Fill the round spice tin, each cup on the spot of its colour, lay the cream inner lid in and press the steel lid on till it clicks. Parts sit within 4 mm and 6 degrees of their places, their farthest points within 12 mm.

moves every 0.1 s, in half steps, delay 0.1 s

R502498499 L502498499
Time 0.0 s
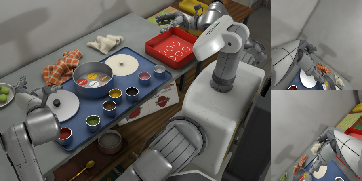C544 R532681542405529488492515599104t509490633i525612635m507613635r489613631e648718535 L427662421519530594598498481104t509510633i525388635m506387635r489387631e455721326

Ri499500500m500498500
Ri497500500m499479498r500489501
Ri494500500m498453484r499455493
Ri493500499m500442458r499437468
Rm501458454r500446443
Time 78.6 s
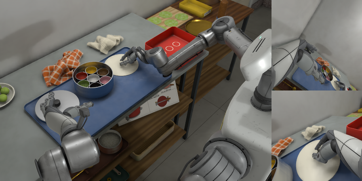C544 R487736543423563500500500600004t516536633i517565634m507547575r489544566e608688541 L454662402519530594598498481104t509510633i525388635m506387635r489387631e481721307

R502436499t503532485m500500497r500501497e511512499
R499414498t503531486i505470486m500500497r500501497e506510499
R491412486501496502500t503531487m500500497
R478418473501492502500t503530487m500501497r500501498
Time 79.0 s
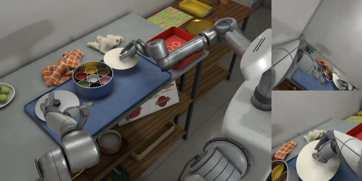C544 R487721542423563500500500600003t516537633i518565635m507547570r489546562e610688541 L454662402519530594598498481104t509510633i525388635m506387635r489387631e482721307

R459444451500488500500t502529487i504471486
R443472430500486500500t503528488i504472487e435498488
R437490421501486502500t502527489i503473488e428508483
R437496421501486502500t502526489i504474488e429510480
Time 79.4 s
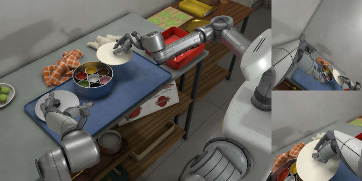C544 R476711530423563493491500600004t516536633i518565635m507548568r489547560e598686539 L454662402519530594598498481104t509510633i525388635m506387635r489387631e482721307

R437498421498484501500t502526489e430508478
R440500424498484501500t502525490e433512474
R445504431501486502500t502526490i505474489e436512472
R452512441501488502500t502526490
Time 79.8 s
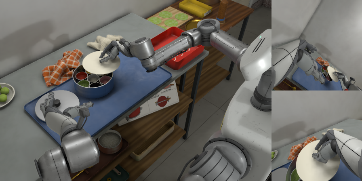C544 R464711515424563485481500598004t516536633i517565634m507548568r489547560e586688535 L454662402519530594598498481104t509510633i525388635m506387635r489387631e481721307

R471516461500492500500t502526490
R489520481500496500500t502526490i505475489
R499514494t502526490
R502506499498498501500t502525490i505476489
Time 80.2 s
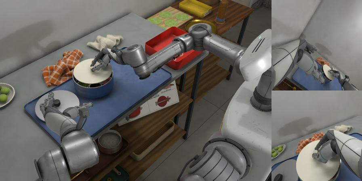C544 R456715505425563481475500597004t516536633i517565635m507548568r489547560e579691531 L454662402519530594598498481104t509510633i525388635m506387635r489387631e481721307

Rt502525490
Rt502525490
Rt502527489i505475489
Rt502527489i505474488
Rt502527489
Rt502527489
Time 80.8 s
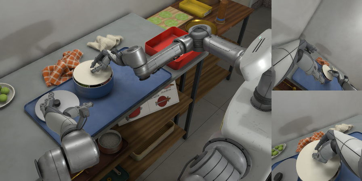C544 R456716505425563479474500597004t516536633i517565634m507548568r489547560e579692531 L454662402519530594598498481104t509510633i525388635m506387635r489387631e481721307

Rt502527489
Rt502527489
Rt502527489
R505498502t502527489
Rt502527489
Rt502527489
Rt502527489
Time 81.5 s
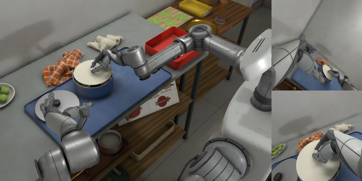C544 R456716506425563480474500597004t516536633i517565634m507548568r489547560e579692531 L454662402519530594598498481104t509510633i525388635m506387635r489387631e481721307

Rt502527489
R502504499t502527489
R500514500t502527489
R500522500t502527489
R503526501t502527489e497516495
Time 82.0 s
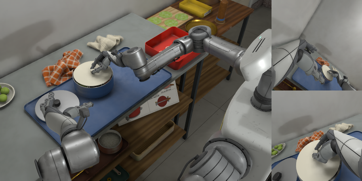C544 R456718505425563479474500597004t516536633i517565634m507548568r489547560e579693531 L454662402519530594598498481104t509510633i525388635m506387635r489387631e481721307

R503526501t502527489e498510496
R503524501t501527489
R504518500t501527489
R504510500t501527489
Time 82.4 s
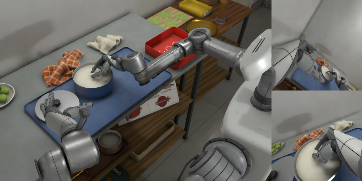C544 R456725505425563480474500597004t516536633i517565634m507548568r489547560e579697530 L454662402519530594598498481104t509510633i525388635m506387635r489387631e481721307

Rt501527489
Rt501527489
Rt501527489
Rt501527489
Rt501527489
Rt501527489
Rt501527489
R502500499t500514495i502486495
Rt500501500i500499500
Rt500499500i500501500
hold
Rt500499500i500500499
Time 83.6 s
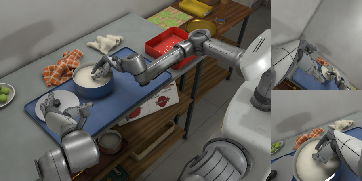C544 R456725505425563480474500597008t516533634i517567634m507548568r489547560e579697530 L454662402519530594598498481104t509510633i525388635m506387635r489387631e481721307

Ri500501500
R503498501t499495500i500504500m500500501r500500501
Rt499493500i500507501m500500502r500498505
Rm500499507r500497507
Rt499497500i499503500m500498508r500497507
R502488499i499501500m499499508r500499506
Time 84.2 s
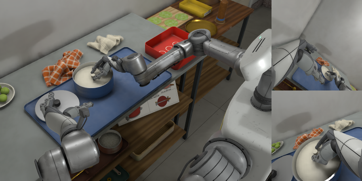C544 R456726505425563479474500597017t515527634i517573635m507548571r489544565e579697530 L454662402519530594598498481104t509510633i525388635m506387635r489387631e481721307

R498474496m499500502
R484464481501502502500t500501500m500500502
R463466458501504502500m500500502r500500501e445486473
R443474440501504502500e424490456
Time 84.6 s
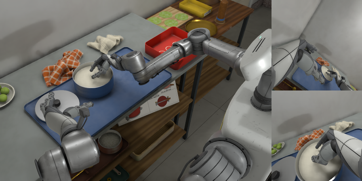C544 R454721504425563480474500597018t515527634i516575635m507547577r489543570e577696529 L454662402519530594598498481104t509510633i525388635m506387635r489387631e481721307

R436486433500506500500m500501502e418500443
R433494428498506501500e416504433
R434496425499504503500e420502429
R435498427500504504500e425502425
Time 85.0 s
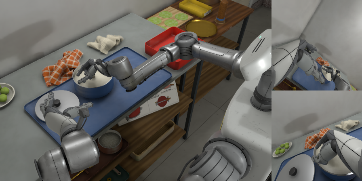C544 R440718490424562482478500598017t515527634i516575635m507547580r489543571e560694518 L454662402519530594598498481104t509510633i525388635m506387635r489387631e481721307

R433502428499504503500e429504418
R437510432501504502500e437506417
R449522442501504502500e448510423
R466528461499504503500e466514441
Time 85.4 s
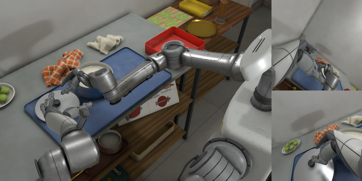C544 R423720472422561485481500598017t515527634i516575635m507547580r489543571e542695497 L454662402519530594598498481104t509510633i525388635m506387635r489387631e481721307

R484528481
R497520495501502502500
R503512501
hold
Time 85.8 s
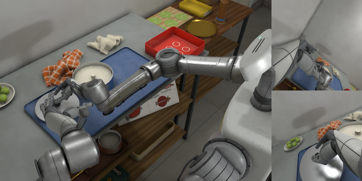C544 R419725468421560486483500599017t515527634i516575635m507547580r489543571e540698492 L454662402519530594598498481104t509510633i525388635m506387635r489387631e481721307

hold
hold
hold
R503510501t499497500i500503500
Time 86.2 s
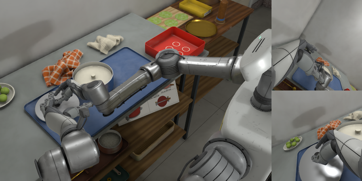C544 R419726468421560486483500599017t515527634i516575635m507547580r489543571e540698492 L454662402519530594598498481104t509510633i525388635m506387635r489387631e481721307

R503524501
R502528499i500502500
R503524501
R504514500
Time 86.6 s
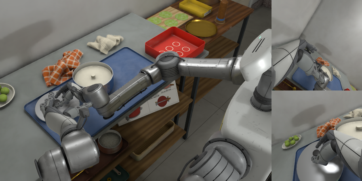C544 R419731468421560486483500599021t514525634i516577635m507547580r489543571e541701491 L454662402519530594598498481104t509510633i525388635m506387635r489387631e481721307

R504504500
R503500501
hold
hold
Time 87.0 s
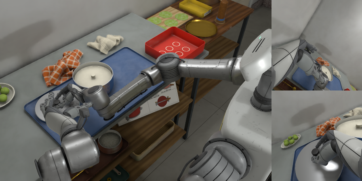C544 R419733468421560487483500599021t514525634i516577635m507547580r489543571e541702491 L454662402519530594598498481104t509510633i525388635m506387635r489387631e481721307

hold
Rt501503500i500497500
Rt501506500i500493500
Rt501509500i500490500
Rt500503499i500496499
Rt501514496i502487496m500500498r500500498
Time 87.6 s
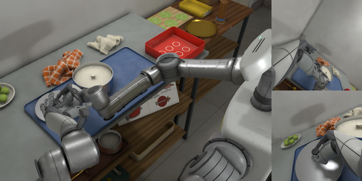C544 R419733468421560486483500599014t515529634i516572636m507547580r489543571e541702491 L454662402519530594598498481104t509510633i525388635m506387635r489387631e481721307

Rt502527491i504475490m500500496r500500497
Rt504534487i506469486r500500497
Rt503533487m500500497r500500497
R503486501t503534486i506467486m500500497r500500497
R502470499t503534486m500500497r500500497e495480503
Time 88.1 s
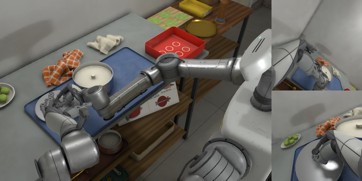C544 R419733468421560486483500599011t515531633i516570634m507547576r489543568e541702491 L454662402519530594598498481104t509510633i525388635m506387635r489387631e481721307

R504446498t503534486m500500497r500501497e494468507
R504422500t503534486m500500497r500501497e496460511
R515410513500498500500t503534486m500500497r500501497e500456524
R532418531500496500500t504534486m500500497r500501497e517464545
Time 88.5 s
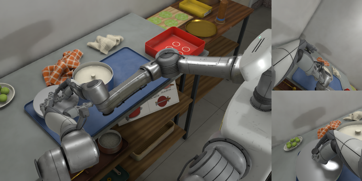C544 R419720468421560486483500598011t515531634i518570635m507547572r489544563e540694495 L454662402519530594598498481104t509510633i525388635m506387635r489387631e481721307

R551438551t504534486m500500497e537474565
R564464567500496500500t504534486m500501498r500501499e553486577
R572486574500494500500t504534486m500501498r500502499e566500580
R573496576t504534486e572508574
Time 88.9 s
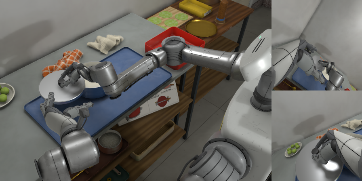C544 R429709478422560484480500598011t515531634i518570635m507548569r489545561e548690507 L454662402519530594598498481104t509510633i525388635m506387635r489387631e481721307

R575498575498496501500t504534486e577508570
R575500575500494500500t504534486e582502568
R571504573500494500500t504534486e581500559
R564506567t504534486e576502549
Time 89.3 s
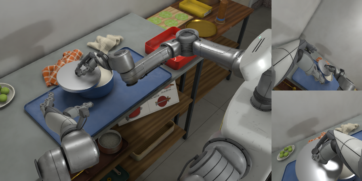C544 R444709494422560481477500597012t515531634i518570635m507548567r489547560e565691523 L454662402519530594598498481104t509510633i525388635m506387635r489387631e481721307

R551510551500498500500t504534486e560506534
R532514531500498500500t504534486e538504520
R516514515t504534486e517506508
R507508506t504534486
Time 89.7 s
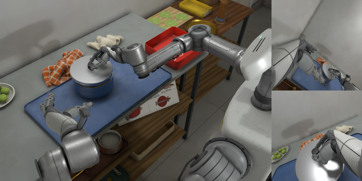C544 R455712505422560480474500597012t515531634i518570635m507548567r489547560e579692531 L454662402519530594598498481104t509510633i525388635m506387635r489387631e482721307

Rt504534486
Rt504534486
Rt504534486
Rt504534486
Rt504534486
Rt505534486
Rt505534486
R504504500t505534486
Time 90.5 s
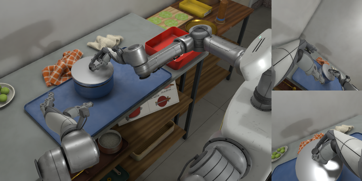C544 R456713506423560480475500597012t515531634i518570635m507548567r489547560e579692531 L454662402519530594598498481104t509510633i525388635m506387635r489387631e481721307

R504514498500498500500t505534486
R504522498t505534486
R504524500500500500500t505534486
R504518500t505534486
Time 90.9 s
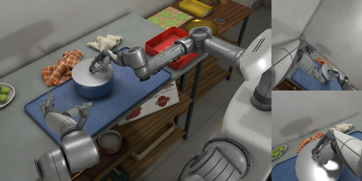C544 R456717505423560479474500597012t515531634i518570635m507548567r489547560e580695531 L454662402519530594598498481104t509510633i525388635m506387635r489387631e481721307

R504508500t505534486
R503502501t505534486
Rt505534486
Rt505534486
Rt505534486
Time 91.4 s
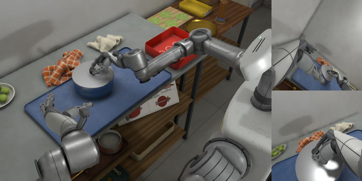C544 R456719505423560479474500597011t515532633i518570635m507548567r489547560e580696530 L454662402519530594598498481104t509510633i525388635m506387635r489387631e481721307

Rt505534486
Rt505534486
Rt505534486
R504504500t505534486
R504510500t505534486
R504518500t505534486
R503528501t505533486
R503536501t504533486e500514496
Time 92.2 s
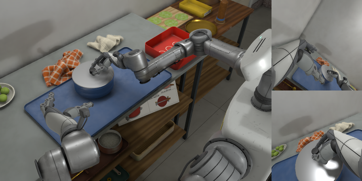C544 R456719505422559479474500597011t516532633i518571635m507548567r489547560e580698530 L454661402519530594598499481104t509510633i525388635m506387635r489387631e481721307

R503544501t503533487
R501546502t504533487i504466485
R503544501t504533487
R503542501t504533487
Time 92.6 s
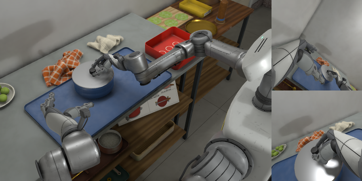C544 R456721505421558479474499597011t516533633i519571635m507548567r489547560e580699530 L454661402519530594598499481104t509510633i525388635m506387635r489387631e482721307

Rt503532487
Rt503532487
Rt503532487
Rt503532487
Rt503532487
Rt503532487
R502536504t503532487
R502526504t503532487
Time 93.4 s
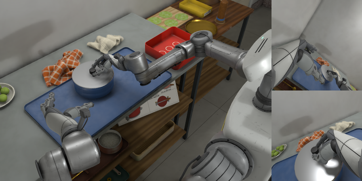C544 R456721505421558479474499596011t516533633i518572635m507548567r489547560e581699530 L454661402519530594598499481104t509510633i525388635m506387635r489387631e482721307

R503514501t503532487
R503506501t503532487
R501498502t504532487
R503494501t504533487e496488502
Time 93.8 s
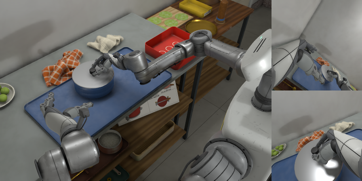C544 R456720505423560479474500596011t516532633i517571635m507548567r489547560e580698530 L454662402519530594598498481104t509510633i525388635m506387635r489387631e481721307

R503492501t504533486
R503492501t503534486
Rt504534486
Rt504534486
Rt504534486
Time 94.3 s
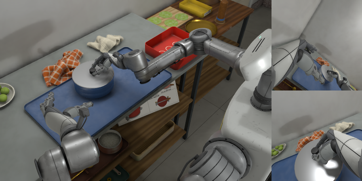C544 R456720505423560479474500596012t516532634i517571635m507548567r489547560e580696530 L454662402519530594598498481104t509510633i525388635m506387635r489387631e481721307

Rt504534486
Rt504534486
Rt504534486
Rt504534486
Rt501518495i502482495
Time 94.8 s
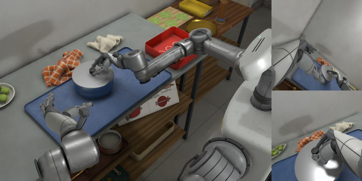C544 R456720505423560479474500596012t515531634i516571635m507548567r489547560e580696530 L454662402519530594598498481104t509510633i525388635m506387635r489387631e481721307

R504496500t500499500i500499500
R504500500i500501500
hold
Rt500500499i501500500
Rt500499500i501500500
R503488501t499495500i500504500m500500501
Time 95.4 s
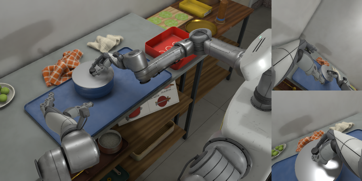C544 R456720505423560479474500597015t515529633i517573636m507548567r489547560e580697530 L454662402519530594598498481104t509510633i525388635m506387635r489387631e481721307

R504468500t498490500i499509499m500499506r500498505
R514448496t498489500i499512499m500498508
R529432491t498489500i500512500m500498508r500499506e509460514
R551430487t498490500i500511500m499500506r500499506e523456520
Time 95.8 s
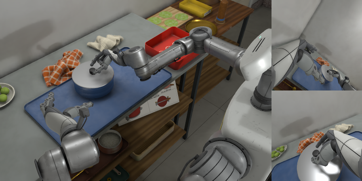C544 R458712505423560479474500597029t513519634i516584635m507547574r489545564e581691532 L454662402519530594598498481104t509510633i525388635m506387635r489387631e481721307

R573440481t498490500i500510500m499501505r500499505e534464521
R582452477t498489500i500511500r500499504e541472521
R578460477t498489500i500511500r500499502e542476520
R564470481i500506500
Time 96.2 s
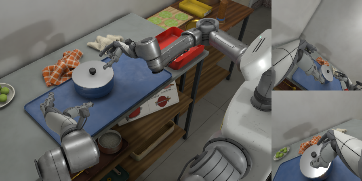C544 R471700501422560480474500597047t512508634i516595635m506547580r489544570e588685536 L454662402519530594598498481104t509510633i525388635m506387635r489387631e481721307

R544480486
R525488493
R513494499
R506496499
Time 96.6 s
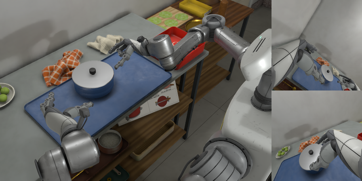C544 R481695498423560479474500597057t510501634i516601635m506547580r489543571e593683538 L454662402519530594598498481104t509510633i525388635m506387635r489387631e481721307

hold
hold
hold
hold
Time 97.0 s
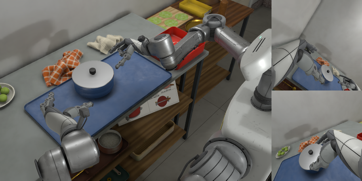C544 R481695498423560479474500597057t510501634i516601635m506547580r489543571e593682538 L454662402519530594598498481104t509510633i525388635m506387635r489387631e481721307

hold
hold
hold
hold
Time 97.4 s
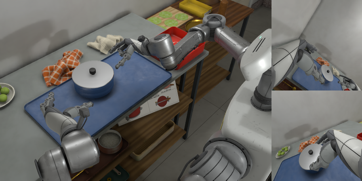C544 R481695498423560479474500597057t510501634i516601635m506547580r489543571e593682538 L454662402519530594598498481104t509510633i525388635m506387635r489387631e481721307

done
